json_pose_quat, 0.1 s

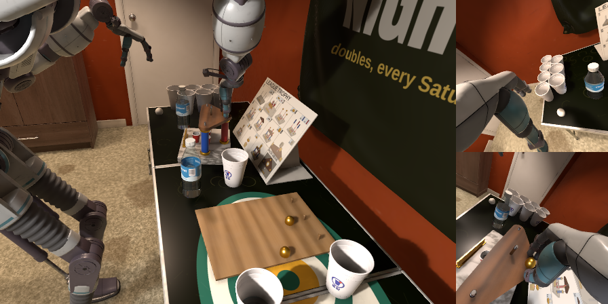R 639 165 179, 0 2 -100, 25 97 2, 33, tips 21 31 153, 34 85 155, 9 85 155. L 314 580 284, 2 2 -100, -87 -50 -3, 119, tips 21 14 152, 30 -130 154, 6 -130 154. Base. Camera 333 -845 624, 26 81 -52, 96 -28 5
{"right": {"position": [0.639, 0.165, 0.179], "rotation": [0.002, 0.126, 0.992, 0.008], "gripper": 0.033, "thumb": [0.021, 0.031, 0.153], "index": [0.034, 0.085, 0.155], "middle": [0.009, 0.085, 0.155]}, "left": {"position": [0.314, 0.580, 0.284], "rotation": [0.014, -0.866, 0.500, -0.002], "gripper": 0.119, "thumb": [0.021, 0.014, 0.152], "index": [0.030, -0.130, 0.154], "middle": [0.006, -0.130, 0.154]}, "base": [0.000, 0.000, 0.000]}

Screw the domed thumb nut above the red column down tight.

{"right": {"position": [0.640, 0.167, 0.179], "rotation": [0.001, 0.113, 0.994, 0.008], "gripper": 0.025, "thumb": [0.021, 0.037, 0.153], "index": [0.034, 0.078, 0.155], "middle": [0.009, 0.080, 0.155]}, "left": {"position": [0.314, 0.581, 0.284]}}
